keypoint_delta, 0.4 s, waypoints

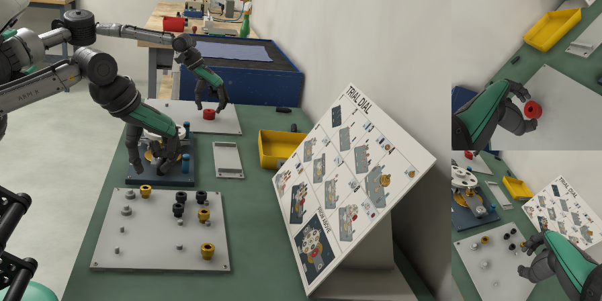R -106 371 758, -1 100 1, 86 0 51, 29, tips 15 25 125, 24 69 126, 6 69 126, -10 40 66, -21 39 60. L -13 468 1414, 0 100 0, -99 0 15, 45, tips 15 -16 124, 24 -77 125, 6 -77 125, -10 -40 66, -21 -39 60. Base. Camera 505, 3 40 92, 100 -9 0

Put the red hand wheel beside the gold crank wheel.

R500500500504500502496500498t500500500i500500500m500500500r500500500l501499500 L499511499527499497478499505t500492500i500509500m500508500r500500500l500500500 B500500500
